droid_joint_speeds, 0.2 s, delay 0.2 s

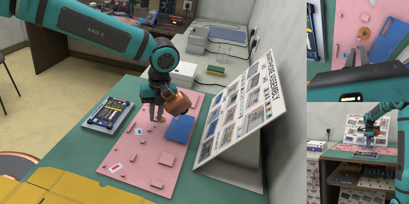R joints -29 4 107 0 68 90, 600 302 45, 0 0 -100, 87 48 0, 15. Camera 749 -311 523, -21 81 -55, 95 31 9

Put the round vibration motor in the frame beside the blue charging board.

[0.00, 0.01, 0.05, 0.00, -0.07, 0.00, 0.86]
